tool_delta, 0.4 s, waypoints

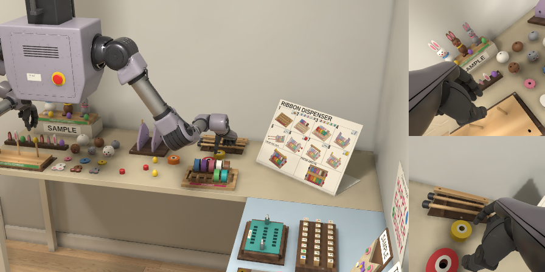R 74 977 2103, -18 96 21, 57 -8 82, 41, tips 15 8 124, 24 85 126, 5 43 74, -11 40 66, -27 38 59. L -758 874 2105, 0 100 0, -21 0 -98, 20, tips 15 -30 125, 22 -65 126, 5 -64 125, -11 -40 67, -27 -37 59. Base. Camera 1849, 0 40 92, 100 0 0

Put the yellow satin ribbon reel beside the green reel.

R514540536511534508501t500500500i500500500m500500500r500500500l500500500 L500500500500500500501t500500500i500501500m500500500r500499500l500500500 B500500500
